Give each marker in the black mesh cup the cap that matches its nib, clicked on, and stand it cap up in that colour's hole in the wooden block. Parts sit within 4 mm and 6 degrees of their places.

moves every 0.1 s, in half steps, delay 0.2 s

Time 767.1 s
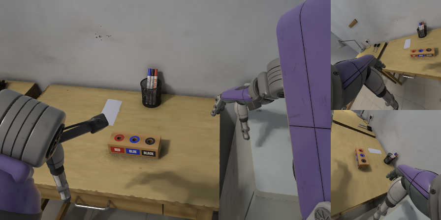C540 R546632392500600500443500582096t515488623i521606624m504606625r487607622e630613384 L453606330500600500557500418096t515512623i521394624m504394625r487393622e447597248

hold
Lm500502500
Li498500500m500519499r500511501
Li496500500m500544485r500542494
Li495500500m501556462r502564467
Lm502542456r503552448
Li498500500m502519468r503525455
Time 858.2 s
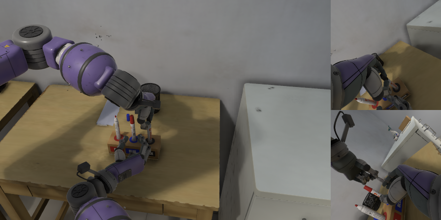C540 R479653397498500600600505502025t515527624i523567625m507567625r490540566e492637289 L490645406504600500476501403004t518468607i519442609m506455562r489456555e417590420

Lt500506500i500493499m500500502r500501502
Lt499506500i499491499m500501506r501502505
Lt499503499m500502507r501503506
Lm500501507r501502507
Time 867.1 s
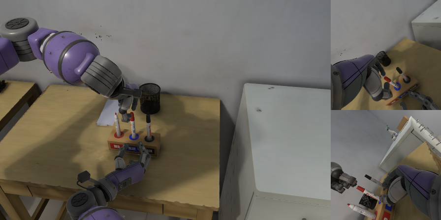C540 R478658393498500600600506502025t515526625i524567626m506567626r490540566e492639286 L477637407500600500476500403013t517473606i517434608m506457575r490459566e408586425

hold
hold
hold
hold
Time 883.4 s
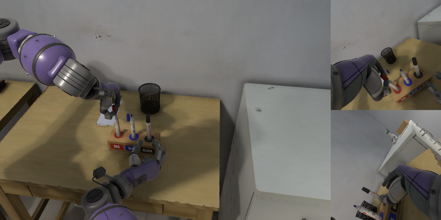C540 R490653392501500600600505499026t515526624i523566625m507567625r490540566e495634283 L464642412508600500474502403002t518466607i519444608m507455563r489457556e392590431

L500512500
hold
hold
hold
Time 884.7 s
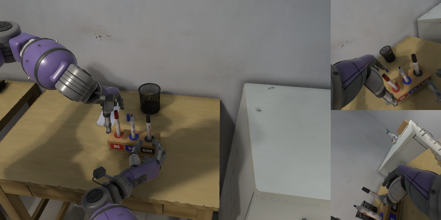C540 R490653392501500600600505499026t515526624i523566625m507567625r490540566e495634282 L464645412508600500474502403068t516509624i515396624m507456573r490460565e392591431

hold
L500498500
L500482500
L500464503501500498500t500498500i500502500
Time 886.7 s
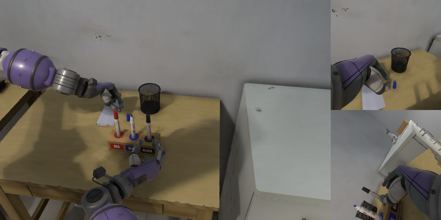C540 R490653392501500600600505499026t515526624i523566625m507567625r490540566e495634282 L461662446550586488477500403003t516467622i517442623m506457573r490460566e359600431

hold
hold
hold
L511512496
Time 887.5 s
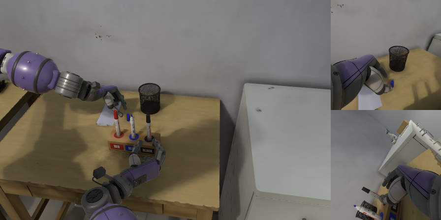C540 R490653392501500600600505499026t515526624i523566625m507567625r490540566e495634283 L464665445550586488476500403013t515473625i515434625m506457574r490460566e361602431

L514522496
L508512499t500495500i500504500
Li500504500
Lt499497500i500504500
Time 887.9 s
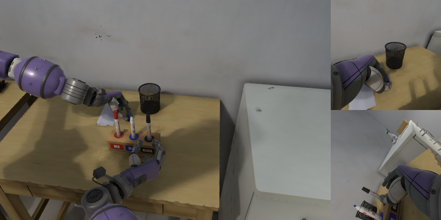C540 R490653392501500600600505499026t515526624i523566625m507567625r490540566e495634283 L467670444550586488476500403004t515466624i516437625m506457574r490460566e366605431

Lt499496500i500504500
Lt500495500i501505500
Lt501497499i501503499m500500499r500500499
L500498500t501494498i501506498m500500497r500500497
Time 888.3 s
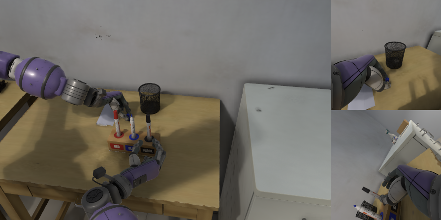C540 R490653392501500600600505499026t515526624i523566625m507567625r490540566e495634283 L467670444550586488476500403001t515464625i516440626m506457574r490460566e366605431

L498484499
L498466499t501491498i501508498m500500497r500500497
L502444489500502500500m500500497r500500497
L507424477500506500500m500500497e493470502
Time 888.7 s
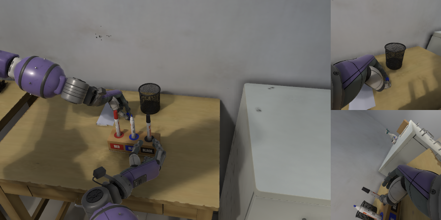C540 R490653392501500600600505499026t515526624i523566625m507567625r490540566e495634283 L467668444550586488476500403000t515464624i516441625m506456572r490460563e366604431

L510414467499508502500m500500497r500500497e496468502
L512406458499510502500e500464503
L514410454500510500500m500500497r500499498
L516410451500512500500
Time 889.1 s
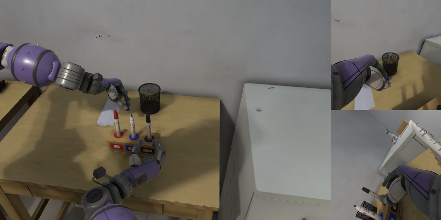C540 R490653392501500600600505499026t515526624i523566625m507567625r490540566e495634283 L469649437549586485471500404000t515463625i516441626m506456568r490460560e364597432

L520416440500514500500
L522432429500516500500
L524460420499518502500
L525482416499520502500
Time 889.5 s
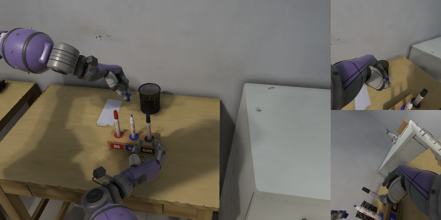C540 R490653392501500600600505499026t515526624i523566625m507567625r490540566e495635282 L472634427548586482464500407000t515463625i516441626m506456566r490459559e366593432

L519502435500516500500e531492500
L513510461498508499500
R500500500 L504508483498504499500
hold
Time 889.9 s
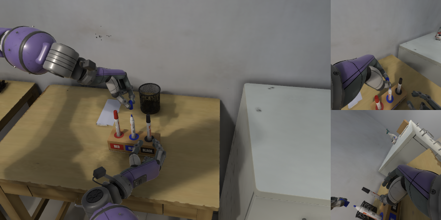C540 R490653392501500600600505499026t515526624i523566625m507567625r490540566e495634282 L476630412545586476453500412000t515463625i516441626m506456566r490459559e373591433

hold
L500500500
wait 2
L500510500
L500522500
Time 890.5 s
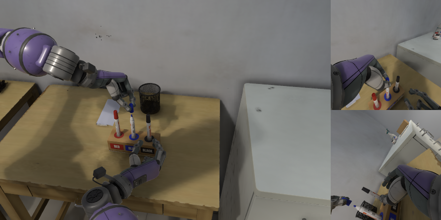C540 R490653392501500600600505499026t515526624i523566625m507567625r490540566e495634282 L476631410545586475452500412000t515463625i516441626m506456566r490459559e374591433

L500526500
L502524501
L500524500
L500522500
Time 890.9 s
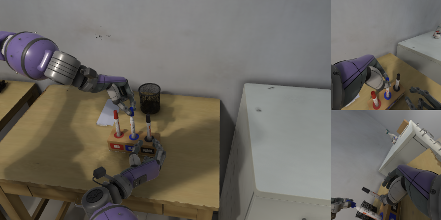C540 R490653392501500600600505499026t515526624i523566625m507567625r490540566e495634282 L476635410545586475452500412000t515463625i516441626m506456566r490459559e374592433

L500514500
hold
hold
hold
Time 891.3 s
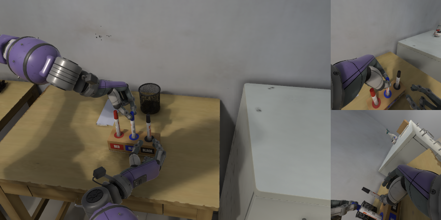C540 R490653392501500600600505499026t515526624i523566625m507567625r490540566e495634282 L477639410545586475452500412000t516463625i516441626m506456566r490459559e374594433

Lt500496499i500504499
Lt501500500i500501500
Lt500501500i500499500
Lt500502500i500498500
Lt500502500i500498500
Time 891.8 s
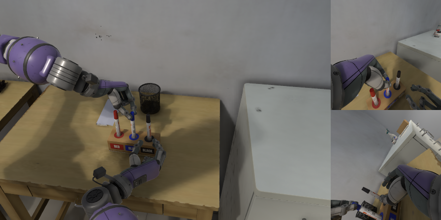C540 R490653392501500600600505499026t515526624i523566625m507567625r490540566e495634282 L477639410545586475452500412001t516464625i516440626m506456566r490459559e374594433

Lt500503500i500497500
Lt500508499i500493499m500500502r500501503
Lt499508499i499495499m500502504r500501505
Lt499506499m500502504r500501506
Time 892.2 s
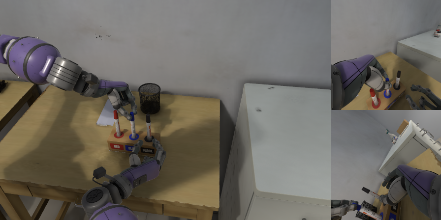C540 R490653392501500600600505499026t515526624i523566625m507567625r490540566e495634282 L477639410545586475452500412005t516467625i516438626m506456566r490459559e374594433

Lt499502500m500501504
hold
Lm500500502r500500501
Lm500499502r500500501
hold
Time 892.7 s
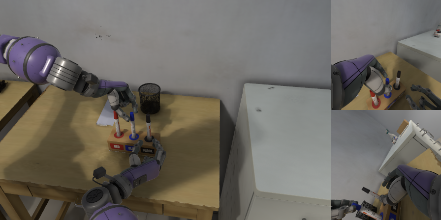C540 R490653392501500600600505499026t515526624i523566625m507567625r490540566e495634282 L477639410545586475452500412013t515473624i515433625m506458572r490460565e374594433

L496488502
L492468503m500499502
L493456508500498506500i500501500
L499458507500494513500
L506470508497492521500
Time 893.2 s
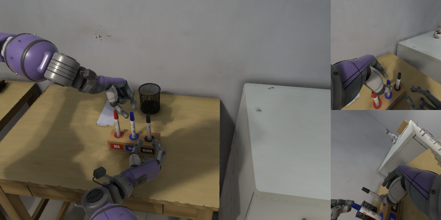C540 R490653392501500600600505499026t515526624i523566625m507567625r490540566e495634282 L475634411544586476453499412013t515473624i515433625m507457574r490460566e373592433

L509486508496488529500e549468498
L511500509497488534500
L511504509497486534500
L511504509497486534500
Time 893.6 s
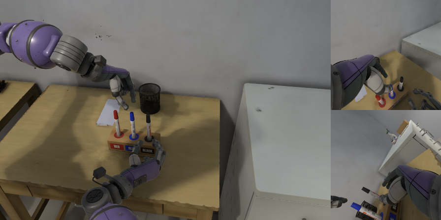C540 R490653392501500600600505499026t515526624i523566625m507567625r490540566e495634282 L476630413532592476460491409013t515473624i515434625m507457574r490460566e380588432

L509504511497486534500
L509504511497488534500
L511504509497488531500
L509508508498490527500
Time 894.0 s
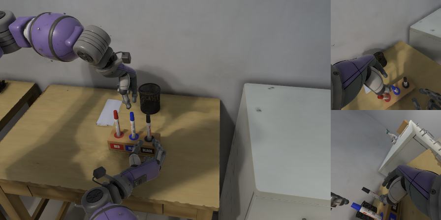C540 R490653392501500600600505499026t515526624i523566625m507567625r490540566e495634282 L477631415508597476474478406013t515473624i515434625m507457574r490460566e396583429

L506514505498492517500
L503514503501496508500
L500508500500498503500
hold
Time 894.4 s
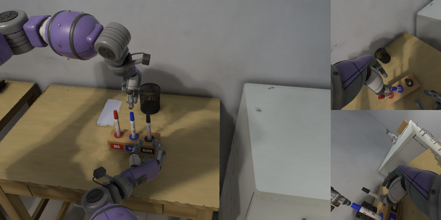C540 R490653392501500600600505499026t515526624i523566625m507567625r490540566e495634282 L478633416496597474483474405013t515473624i515434625m507457574r490460566e403583426

hold
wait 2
L500512503
L500522503e499500502
L500524503e500502500
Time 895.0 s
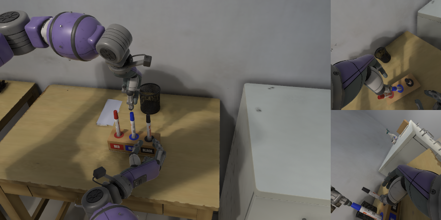C540 R490653392501500600600505499026t515526624i523566625m507567625r490540566e495634282 L478634416496597474483474405013t515473624i515434625m507457574r490460566e404583426

L500518503
L499524504t500498500
L499528504t501497500
L499526502t501494499
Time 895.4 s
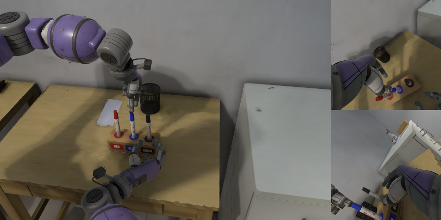C540 R490653392501500600600505499026t515526624i523566625m507567625r490540566e495634282 L478637417496597474483474405016t514476625i515434625m507457574r490460566e403583426

L497526500t502491499
Lt502489499
Lt503487498
Lt503486498
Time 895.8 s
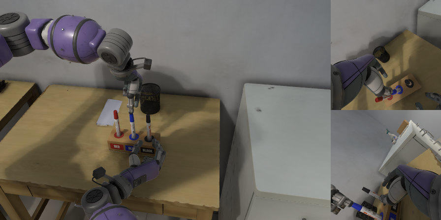C540 R490653392501500600600505499026t515526624i523566625m507567625r490540566e495634282 L479637417497596473483473405020t514480625i515434625m507457574r490460566e403584427

Lt503484498
Lt503484498
Lt503484498
L497518497
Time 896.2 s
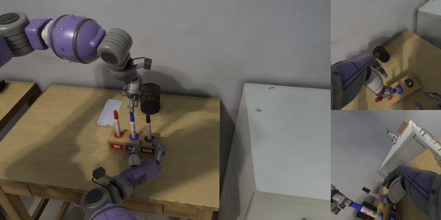C540 R490653392501500600600505499026t515526624i523566625m507567625r490540566e495634282 L479637417497596472483472405016t515476625i515434625m507457574r490460566e403584427

L498504493t502486497
L504488493t502487497
L514472493
L533468492t500502500
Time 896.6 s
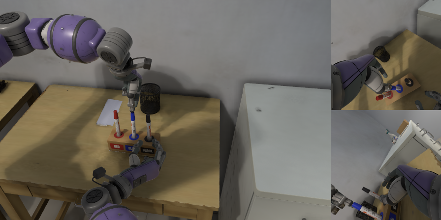C540 R490653392501500600600505499026t515526624i523566625m507567625r490540566e495634282 L479636416495596473483473405004t516464623i515434625m507457574r490460566e404583426

L557482489t498509502
L559502490t498510502
L542514494t499508502
L518514497
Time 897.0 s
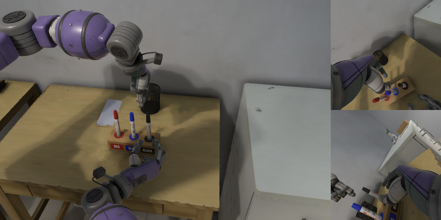C540 R490653392501500600600505499026t515526624i523566625m507567625r490540566e495634282 L487632415495596474483474405007t516467623i515434625m507457574r490460566e410581423

hold
hold
hold
hold
L500510503500502500500
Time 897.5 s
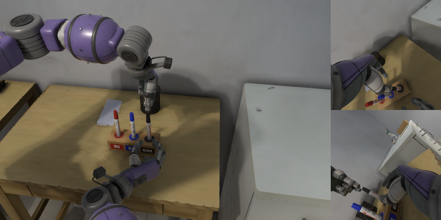C540 R490653392501500600600505499026t515526624i523566625m507567625r490540566e495634282 L491634414495597474483474405013t515473625i515434625m507457574r490460566e415583421

L502520504
L502524504
L500520503e503502500
L499524502
L497530503t500497499
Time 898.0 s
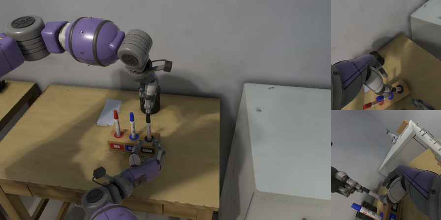C540 R490653392501500600600505499026t515526624i523566625m507567625r490540566e495635282 L491636415496597474482474405015t515475625i515434625m507457574r490460566e415584421

Lt501495499
Lt501492499
L498526499t501489499
Lt502488499
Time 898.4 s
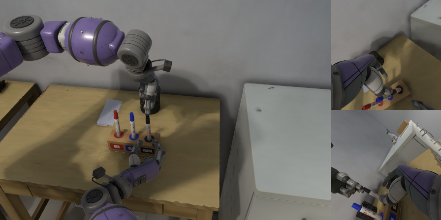C540 R490653392501500600600505499026t515526624i523566625m507567625r490540566e495635282 L491637415496596473482473405020t514480625i515434625m507457574r490460566e414584421

Lt502487498
Lt503486498
Lt503485498
Lt503486498
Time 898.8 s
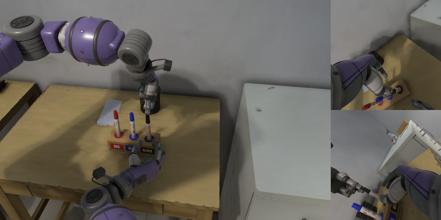C540 R490653392501500600600505499026t515526624i523566625m507567625r490540566e495635282 L491637415496596473482472406018t514479625i515434625m507457574r490460566e414584421

L497530500t502487498
L496534499
L496536499
hold
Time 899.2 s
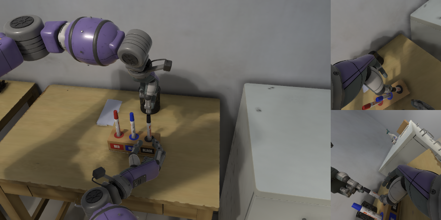C540 R489653392501500600600505499026t515526624i523566625m507567625r490540566e495635282 L491637415496596473482473406013t515473624i515434625m507457574r490460566e414584421

hold
L497520497
L497502495t501490499
L493482496
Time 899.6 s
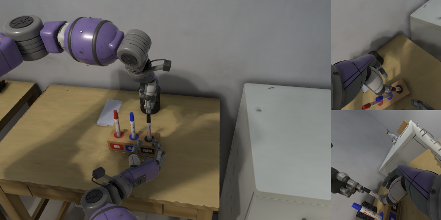C540 R489653392501500600600505499026t515526624i523566625m507567625r490540566e495635282 L491637415497596473482472406012t515472624i515434625m507457574r490460566e414584421

L483466501t500495500
L451468508t499504501
L418486516t499508501e426488534
L404500520t499509501
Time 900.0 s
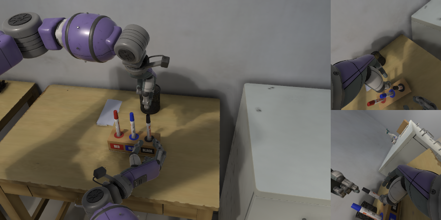C540 R490653392501500600600505499026t515526624i523566625m507567625r490540566e495635282 L486632415495597474482474405004t516464623i515434625m507457574r490460566e410582423

L408502518
L436508511
L464514508
L483512504
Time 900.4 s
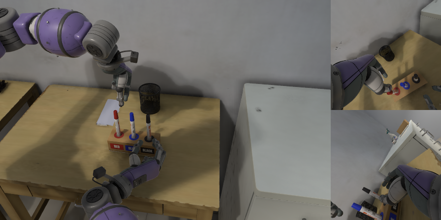C540 R490653392501500600600505499026t515526624i523566625m507567625r490540566e495634282 L468632418496597475482474405012t515472624i515434625m507457574r490460566e393582430

hold
L500500500
hold
hold
L501512498
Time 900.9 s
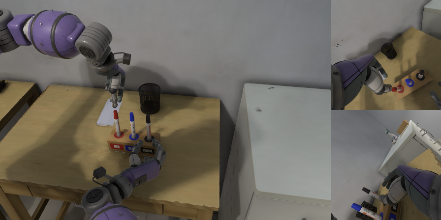C540 R490653392501500600600505499026t515526624i523566625m507567625r490540566e495634282 L466634419495597474482474405012t515472624i515434625m507457574r490460566e391583430

L500520497
L500522500
L500518503
L499520502500498500500
L499526502
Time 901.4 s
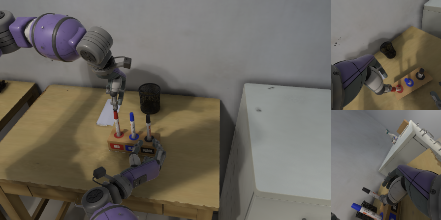C540 R490653392501500600600505499026t515526624i523566625m507567625r490540566e495634282 L466636419496597475482474405014t515474625i515434625m507457574r490460566e392584430

L499532502t501496500
L496534502
L496534502t502492499
L496534499t502490499
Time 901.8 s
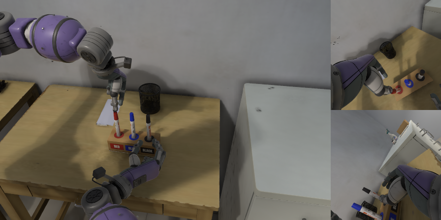C540 R490653392501500600600505499026t515526624i523566625m507567625r490540566e495634282 L467637419497596474483473405018t514478625i515434625m507457574r490460566e391585430

Lt502487498
Lt502486498
Lt502484498
Lt503483498
R503502500t500497500i500504500m500503500 L496530499t503482497
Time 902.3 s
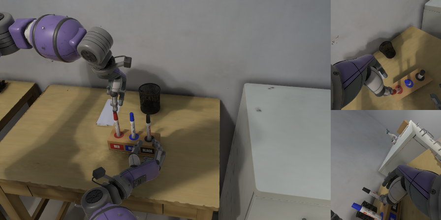C540 R490653392501500600600505499026t515526624i523566625m507567625r490540566e495635282 L466637419497596472483472406019t514480625i515434625m507457574r490460566e391585431

R502502489t500491500i500510500m500509500 L497518497t503481497
R501502477t500488500i500512500m500512500 L498502493t503481497
R502500470t500491500 L499484492e507484498
R502500467 L499464492t502494498i500497500e505472494
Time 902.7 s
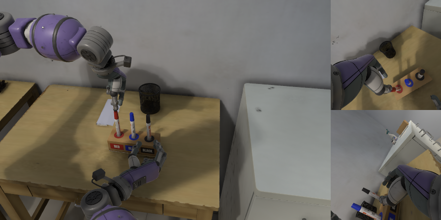C540 R490653389501500600600505499041t515519624i523575625m507575625r490540566e495634280 L466636418496596472483472405008t516468624i515434625m507457574r490460566e391585430

R499500467e507492474 L496436483t500511501i500492500
R498502472 L494422471t498523502i500488500
R500496484 L496414468t498522502i500490500
L496424468
